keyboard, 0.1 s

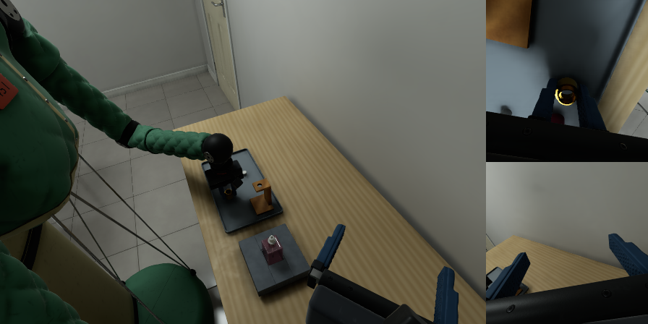R 143 333 150, 55 19 82, 84 -4 -55, 110. L -127 706 562, 0 100 0, -93 0 -36, 28. Camera 739, -8 70 71, 99 11 0

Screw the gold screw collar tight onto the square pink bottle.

L> d5 r19 s7 e1 x28
